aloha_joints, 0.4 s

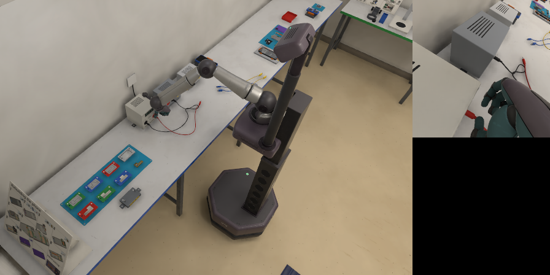R joints -14 74 28 63 116 -66 -26, 639 204 66, 20 19 -96, 4 -98 -18, 9, tips 17 30 107, 18 65 108, 6 43 74, -10 41 66, -21 39 59. Torso joints 837. Base. Camera -284 1195 1612, 30 -53 -79, -81 -58 8
[-0.240, 1.300, 0.484, 1.092, 2.021, -1.147, -0.449, 0.09, 0.017, 0.030, 0.107, 0.018, 0.065, 0.108, 0.006, 0.043, 0.074, -0.010, 0.041, 0.066, -0.021, 0.039, 0.059, 0.837, 0.000, 0.000, 0.000]

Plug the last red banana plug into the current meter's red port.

[-0.213, 1.179, 0.445, 1.315, 2.077, -1.197, -0.100, 0.09, 0.018, 0.029, 0.106, 0.018, 0.064, 0.107, 0.006, 0.043, 0.074, -0.010, 0.041, 0.066, -0.022, 0.039, 0.058, 0.837, 0.000, 0.000, 0.000]
